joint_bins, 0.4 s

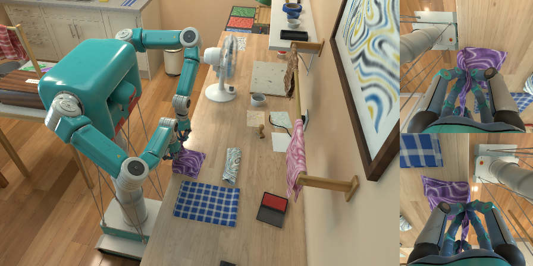R joints 59 31 -75 110 63 -83 -47, 342 -63 1010, 0 9 -100, -71 70 7, 3, tips 0 -8 121, 9 0 121, 0 8 121, -9 0 122. L joints 97 27 -116 107 85 -42 -35, 354 64 1012, 0 -8 -100, 69 72 -6, 7, tips 0 11 121, 8 0 121, 0 -9 121, -10 0 122. Torso joints 651. Base. Camera 669 -909 2011, -16 71 -69, 98 22 -1

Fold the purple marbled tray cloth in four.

129 127 130 122 134 128 123 0 128 128 128 128 128 128 128 128 128 128 128 128 125 129 131 121 141 126 113 0 128 128 128 128 128 128 128 128 128 128 128 128 128 128 128 128
